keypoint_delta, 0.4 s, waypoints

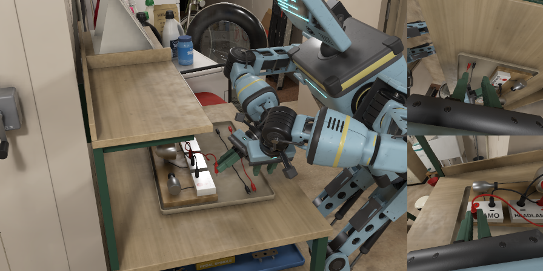R 30 722 1187, -79 50 -35, -41 -1 91, 10. L 140 658 1058, -10 86 50, -98 0 -20, 28. Base. Camera 814, -1 46 89, 100 2 0

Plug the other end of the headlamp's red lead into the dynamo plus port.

R460503483496501508504501490 L500500500 B500500500
